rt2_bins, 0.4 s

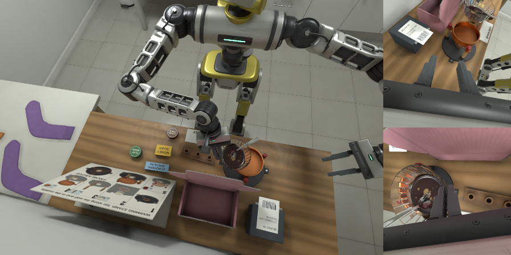R 474 17 177, 36 31 -88, 29 -93 -21, 4. L 454 374 229, 26 -77 -59, -95 -32 0, 38. Base. Camera 675 0 889, -38 -14 -91, -21 98 -6

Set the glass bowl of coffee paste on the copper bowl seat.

0 128 173 121 127 128 145 255 128 128 128 128 128 128 168 128 128 128
